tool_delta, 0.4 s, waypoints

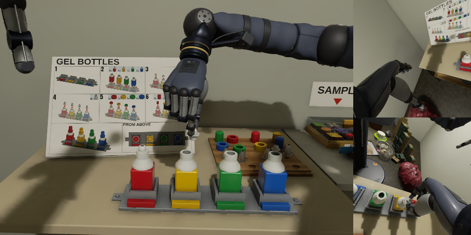R 35 188 515, 0 100 0, -29 0 -96, 4, tips 15 32 124, 16 58 125, 7 44 71, -10 41 63, -21 40 57. L -179 29 284, 0 100 0, 75 0 -66, 96, tips 15 12 123, 21 -106 124, 4 -106 125, -13 -107 122, -28 -104 102. Base. Camera 351, 1 31 95, 100 -2 0

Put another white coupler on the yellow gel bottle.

R491512509500500500496t500503499i500497499m500500500r500500500l500499501 L500500500 B500500500
